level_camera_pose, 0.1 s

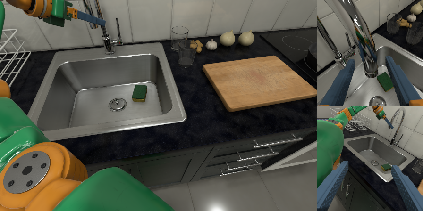R 163 140 8, -72 30 62, 61 -16 78, 80. L -202 203 503, 45 55 70, 84 0 -54, 57. Camera 1339, 0 78 62, 100 0 0
R541535252428530562561484578080 L449551376545555570584500446057

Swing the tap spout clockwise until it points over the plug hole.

R541535252428530563561484578080 L449551376545555570584500446063
